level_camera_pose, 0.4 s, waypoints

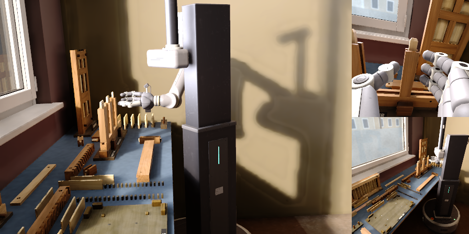R -308 314 1941, -100 -1 5, 5 -10 99, 46, tips 0 -36 176, 30 34 178, 0 34 178, -30 34 178. Base. Camera 529, -1 21 98, 100 4 0
R423578735400499505505490599046t500500500i500500500m500500500r500500500 B500500500

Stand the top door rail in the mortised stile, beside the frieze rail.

R424577737400499505505492600051t500496500i500504500m500504500r500504500
